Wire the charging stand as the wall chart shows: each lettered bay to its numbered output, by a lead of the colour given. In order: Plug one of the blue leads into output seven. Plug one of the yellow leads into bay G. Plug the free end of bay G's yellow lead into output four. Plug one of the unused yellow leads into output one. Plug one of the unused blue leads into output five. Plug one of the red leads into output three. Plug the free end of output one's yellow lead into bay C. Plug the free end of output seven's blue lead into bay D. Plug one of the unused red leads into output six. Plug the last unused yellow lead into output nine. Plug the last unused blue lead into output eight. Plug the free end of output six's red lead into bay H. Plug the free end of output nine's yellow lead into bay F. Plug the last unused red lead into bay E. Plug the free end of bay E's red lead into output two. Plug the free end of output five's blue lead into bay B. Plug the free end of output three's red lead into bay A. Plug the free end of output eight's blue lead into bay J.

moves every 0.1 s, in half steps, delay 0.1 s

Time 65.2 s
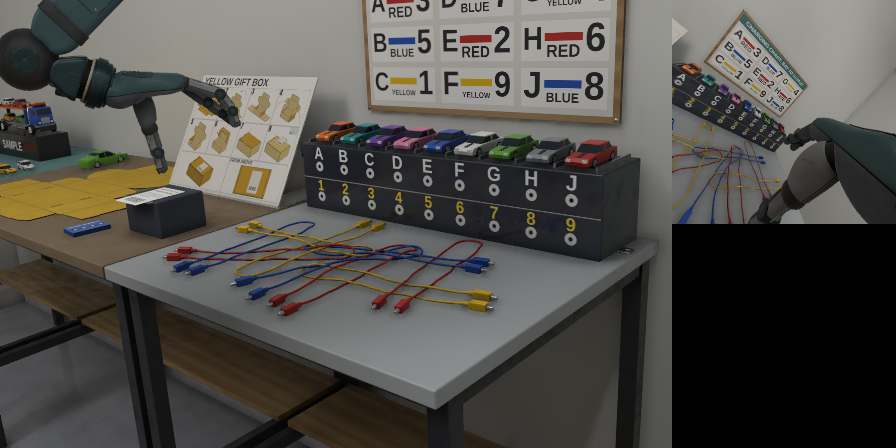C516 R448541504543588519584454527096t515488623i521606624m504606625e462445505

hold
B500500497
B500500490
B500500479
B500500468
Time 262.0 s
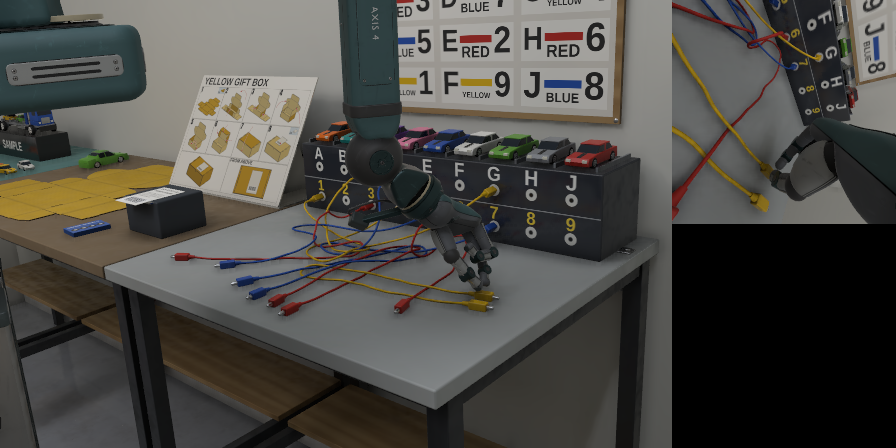C516 R544594492535588466569500572000t516537622i517556623m506544571e501459485

R500516500m500500502
Ri500502500
hold
Ri500503501
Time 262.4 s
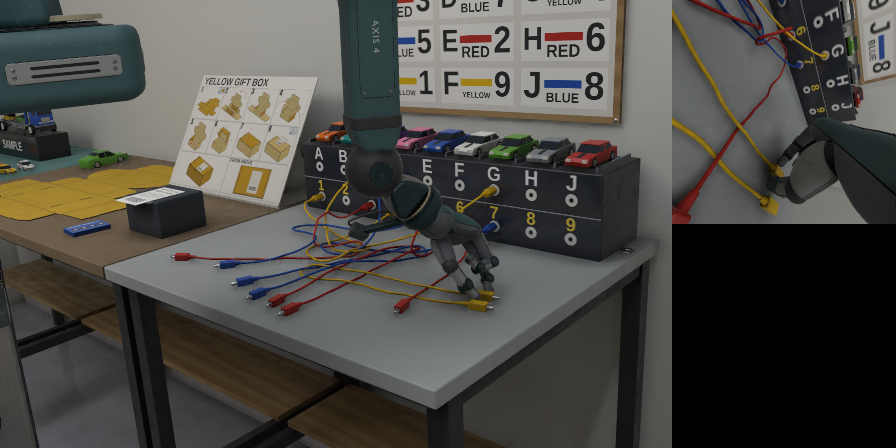C516 R544598492535587467569500572009t515529624i515563625m506544574e501462485

Rt501501501i500501501
Rt501504501i500498501
Ri500497500
Rt501506500i501495500
Rt501507499i501494500
Rt501508499
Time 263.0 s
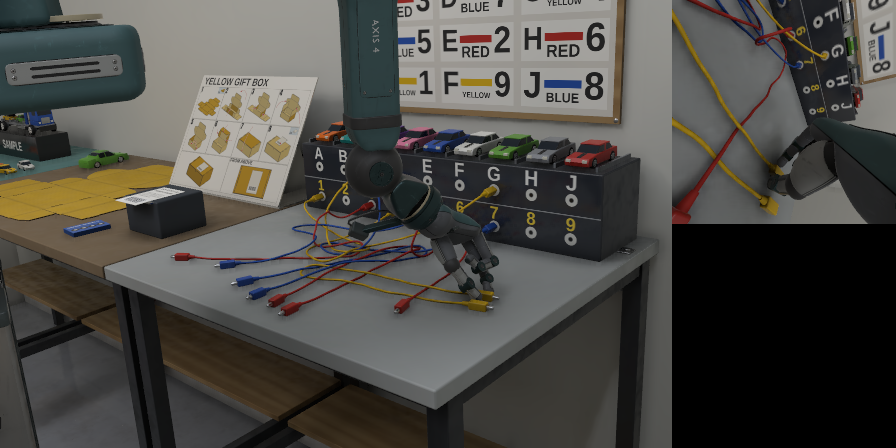C516 R544598492535587467569500572006t514532625i515561626m506544574e501462485

Rt501504500
Rt501507498i501491497m500500499
Rt502517494i503482493m500500497
Rt503525488i505473487
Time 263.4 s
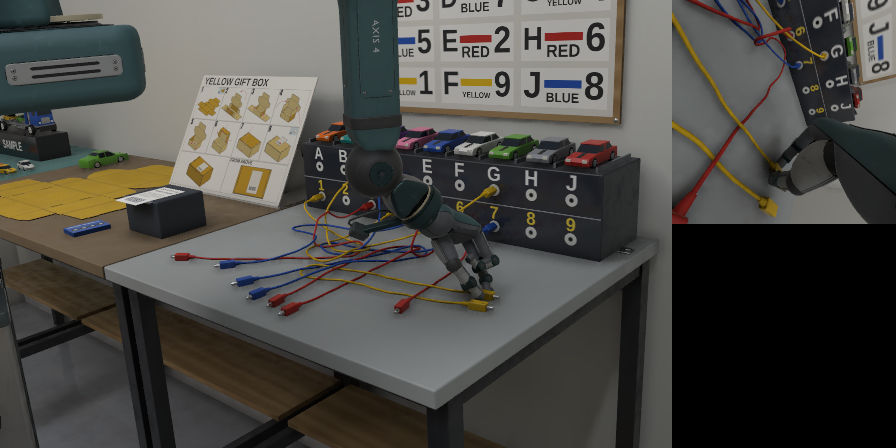C516 R544598493535587467569499572001t515536625i515559626m506544574e501462485

Rt503524489m500500497
Rt502525489i505473487m500500497
Rt503524490m500500497
R497496498m500500497
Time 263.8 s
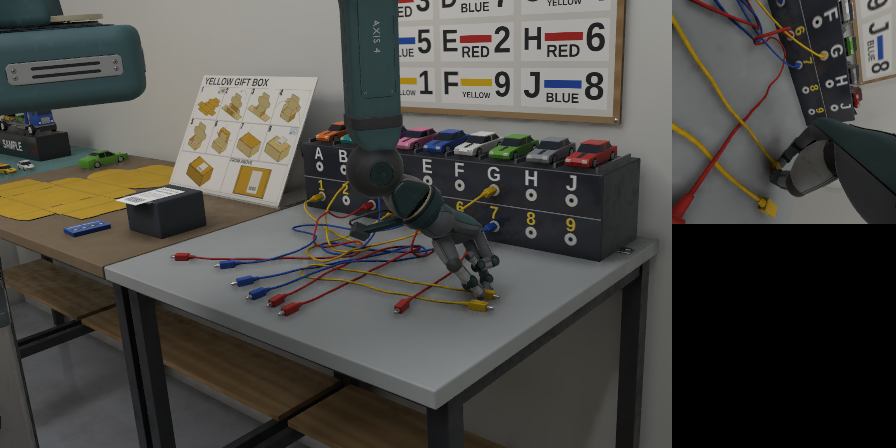C516 R545598493536587467569499572000t515538624i516559626m506544570e501462485

R497476498
R508454506499498502500m500500497
R517440514t502516494i502481492m500500497
R517454514t501511497i501486495m500500497
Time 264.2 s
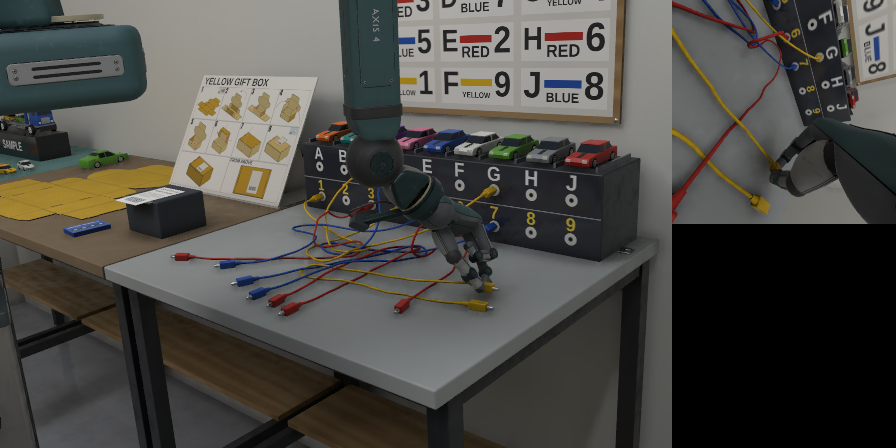C516 R545593493535588467569500572000t515538624i517558626m506544567e501458485

R510478507m500500497
Rm500501498
R500500500500500500500t502513496i502487496m500501498
hold
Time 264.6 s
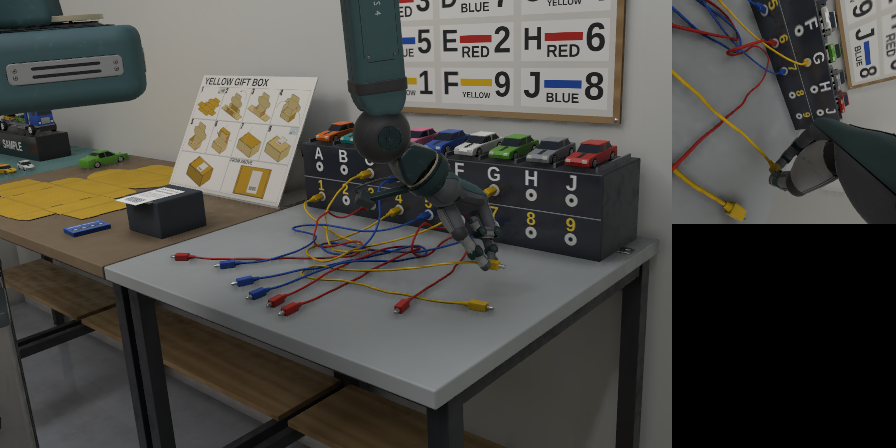C516 R547587495535588467569500573000t514536625i516558626m507544564e499452486

R507500507490488500500
R519498518476472500500
R526494526468462500500
R528494530467460499500
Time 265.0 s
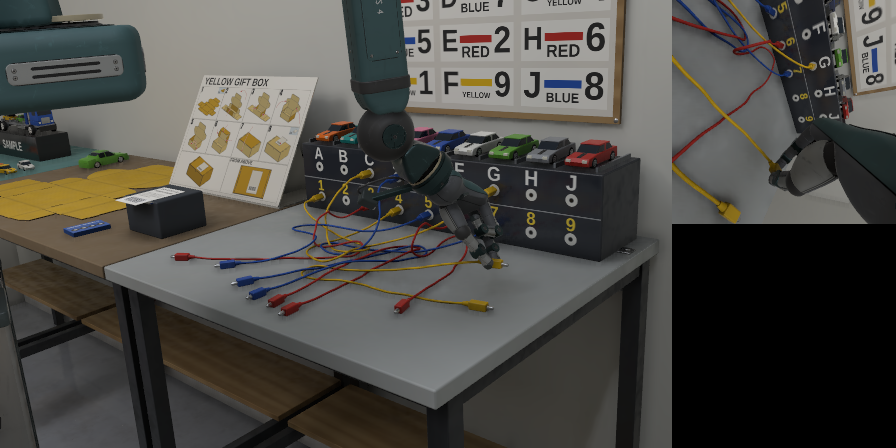C516 R549587496538585463562506579000t515536625i516558626m507545562e499452487

R528496530467460499500i502486495
R528498527467458499500t502515495i503485494
R528500527468458497500t502517494i503483493
R526502528470458498500t502520493i503480492
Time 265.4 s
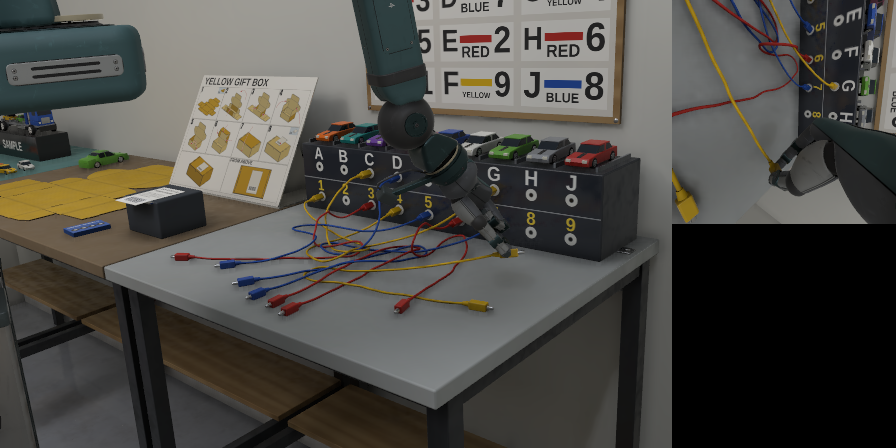C516 R555586501551575457537526589000t515536625i516558626m507545562e498452490

R526506528470458498500t503523491i504478491
R528506527470458498500t503525489i505476489
R528508527470458498500t503526489i505474488
R528508527470458498500
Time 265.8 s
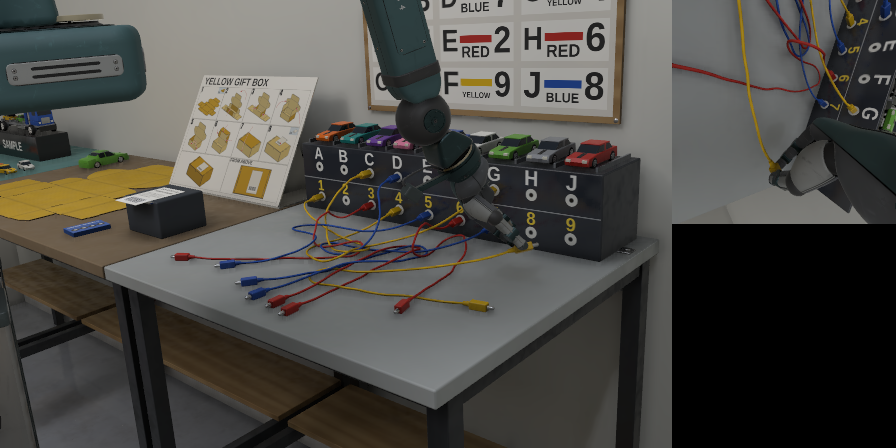C516 R562586507565564459510546588000t515537624i516557626m507545562e498455493

R529510525470458498500
R529510525471458499500i505474487
R527512524472456498500
R528510527472456498500
